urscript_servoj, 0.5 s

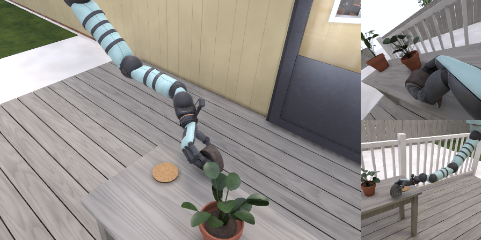R joints -7 43 49 40 -25 70, 794 -63 91, 85 13 -50, 15 -99 0, 32, tips 15 24 124, 23 72 125, 5 71 125, -13 69 122, -32 66 109. Torso joints 14. Camera 1177 -628 764, -54 58 -61, 73 68 1
servoj([-0.1171, 0.7498, 0.8539, 0.6895, -0.4393, 1.2146])
rq_move(169)
set_thumb([0.015, 0.024, 0.124])
set_index([0.023, 0.072, 0.125])
set_middle([0.005, 0.071, 0.125])
set_ring([-0.013, 0.069, 0.122])
set_little([-0.032, 0.066, 0.109])
set_torso([0.014])

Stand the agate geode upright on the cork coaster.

servoj([0.0640, 0.4555, 1.3738, 0.4372, -0.6491, 1.1254])
rq_move(209)
set_thumb([0.021, 0.064, 0.107])
set_index([0.021, 0.048, 0.118])
set_middle([0.005, 0.058, 0.121])
set_ring([-0.012, 0.063, 0.120])
set_little([-0.033, 0.065, 0.110])
